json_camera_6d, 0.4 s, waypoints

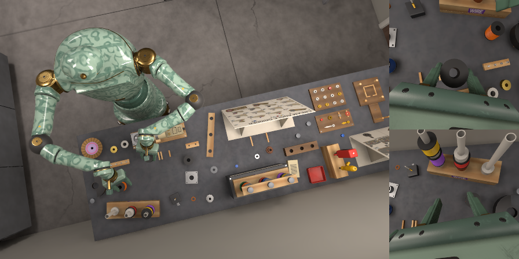R -375 301 1223, 24 58 78, -90 44 -5, 61. L -255 157 1282, -10 62 78, -99 -17 1, 56. Base. Camera 1405, 1 -12 -99
{"right": {"position": [-0.375, 0.301, 1.223], "rotation": [0.375, 0.686, -0.623, -0.895, 0.443, -0.052], "gripper": 0.061}, "left": {"position": [-0.255, 0.157, 1.282], "rotation": [-0.139, 0.768, -0.625, -0.985, -0.171, 0.009], "gripper": 0.056}, "base": [0.000, 0.000, 0.000]}

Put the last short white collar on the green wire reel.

{"right": {"position": [-0.399, 0.194, 1.273], "rotation": [0.677, 0.440, -0.590, -0.603, 0.791, -0.101], "gripper": 0.061}, "left": {"position": [-0.256, 0.156, 1.281], "rotation": [-0.140, 0.767, -0.626, -0.985, -0.172, 0.009], "gripper": 0.046}, "base": [0.000, 0.000, -0.001]}
